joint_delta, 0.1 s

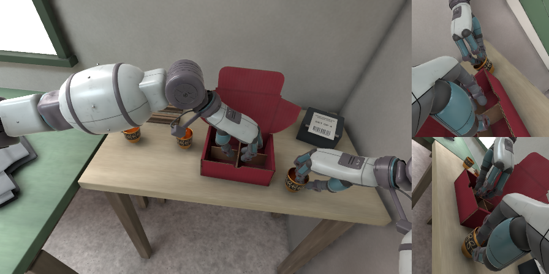R joints 31 36 0 101 80 -78 -67, 648 -310 56, 24 18 -96, 27 93 24, 2, tips 22 46 153, 30 67 154, 6 70 154. L joints 68 26 -62 103 56 -58 -19, 654 -119 76, 20 -7 -98, -18 98 -10, 18, tips 21 -38 153, 30 -77 154, 6 -76 154. Torso joints 494. Base. Camera 251 -167 522, 67 24 -70, 37 -93 3

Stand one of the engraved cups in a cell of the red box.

R504503505512506497511498t504528488i499482492m501490495 L513532520513580494449501t500500500i500500500m500499500 B500500500
